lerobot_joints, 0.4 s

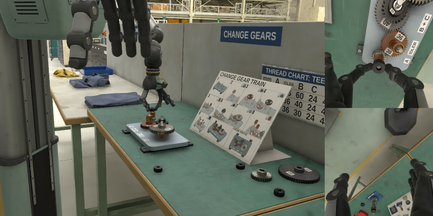R joints -6 122 11 129 -71 27 48, 375 -395 422, 0 0 -100, 0 100 0, 126, tips 0 -75 145, 23 74 147, 0 74 147, -23 74 147. L joints 65 113 -120 122 -38 -16 138, 134 520 106, -1 0 -100, -65 -76 0, 22, tips 0 21 144, 23 -97 134, 0 -19 145, -23 -97 134. Torso joints 938. Base. Camera 553 -763 450, -27 93 -25, 96 28 2
{"right_j1.pos": -5.7, "right_j2.pos": 122.5, "right_j3.pos": 11.2, "right_j4.pos": 128.9, "right_j5.pos": -71.3, "right_j6.pos": 27.3, "right_j7.pos": 48.3, "right_grip.pos": 100, "right_thumb_x.pos": 0.0, "right_thumb_y.pos": -75.3, "right_thumb_z.pos": 145.1, "right_index_x.pos": 23.0, "right_index_y.pos": 73.6, "right_index_z.pos": 146.7, "right_middle_x.pos": 0.0, "right_middle_y.pos": 73.6, "right_middle_z.pos": 146.7, "right_ring_x.pos": -23.0, "right_ring_y.pos": 73.6, "right_ring_z.pos": 146.7, "left_j1.pos": 64.9, "left_j2.pos": 113.3, "left_j3.pos": -120.2, "left_j4.pos": 121.9, "left_j5.pos": -37.9, "left_j6.pos": -16.0, "left_j7.pos": 137.6, "left_grip.pos": 17, "left_thumb_x.pos": 0.0, "left_thumb_y.pos": 20.7, "left_thumb_z.pos": 143.9, "left_index_x.pos": 23.0, "left_index_y.pos": -97.3, "left_index_z.pos": 133.8, "left_middle_x.pos": 0.0, "left_middle_y.pos": -18.8, "left_middle_z.pos": 145.2, "left_ring_x.pos": -23.0, "left_ring_y.pos": -96.7, "left_ring_z.pos": 134.0, "t1.pos": 938.0, "forward.pos": 0.0, "left.pos": 0.0, "turn_left.pos": 0.0}

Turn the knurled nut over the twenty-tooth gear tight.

{"right_j1.pos": -5.6, "right_j2.pos": 122.5, "right_j3.pos": 11.2, "right_j4.pos": 128.9, "right_j5.pos": -71.4, "right_j6.pos": 27.4, "right_j7.pos": 48.3, "right_grip.pos": 100, "right_thumb_x.pos": 0.0, "right_thumb_y.pos": -75.3, "right_thumb_z.pos": 145.1, "right_index_x.pos": 23.0, "right_index_y.pos": 73.6, "right_index_z.pos": 146.8, "right_middle_x.pos": 0.0, "right_middle_y.pos": 73.6, "right_middle_z.pos": 146.8, "right_ring_x.pos": -23.0, "right_ring_y.pos": 73.6, "right_ring_z.pos": 146.8, "left_j1.pos": 58.0, "left_j2.pos": 111.9, "left_j3.pos": -115.9, "left_j4.pos": 122.0, "left_j5.pos": -35.0, "left_j6.pos": -15.1, "left_j7.pos": 84.7, "left_grip.pos": 6, "left_thumb_x.pos": 0.0, "left_thumb_y.pos": -2.3, "left_thumb_z.pos": 133.9, "left_index_x.pos": 23.0, "left_index_y.pos": -88.9, "left_index_z.pos": 140.0, "left_middle_x.pos": 0.0, "left_middle_y.pos": 14.1, "left_middle_z.pos": 129.3, "left_ring_x.pos": -23.0, "left_ring_y.pos": -86.7, "left_ring_z.pos": 140.6, "t1.pos": 937.5, "forward.pos": 0.1, "left.pos": -0.1, "turn_left.pos": 0.0}
